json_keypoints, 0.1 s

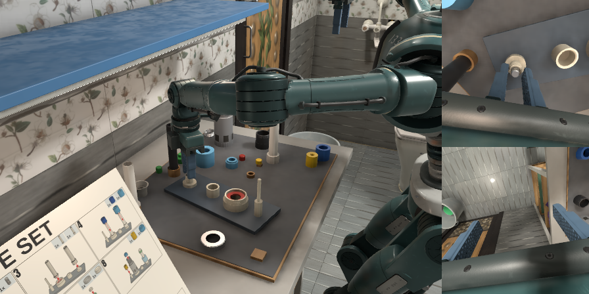R 309 -298 1191, 0 0 -100, 0 100 0, 110. L 536 275 913, 0 0 -100, -78 63 0, 24. Base. Camera 67 1016 1427, 40 -79 -46, -89 -45 -1
{"right": {"points": [309.1, -297.7, 1310.7, 309.1, -362.7, 1190.7, 309.1, -232.7, 1190.7]}, "left": {"points": [536.2, 275.3, 1032.5, 518.9, 288.6, 912.5, 552.9, 261.2, 912.5]}, "base": [0.0, 0.0, 0.000]}

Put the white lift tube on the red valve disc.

{"left": {"points": [537.7, 277.1, 1032.5, 520.4, 290.2, 912.5, 554.4, 262.9, 912.5]}, "base": [-0.2, 0.0, 0.000]}
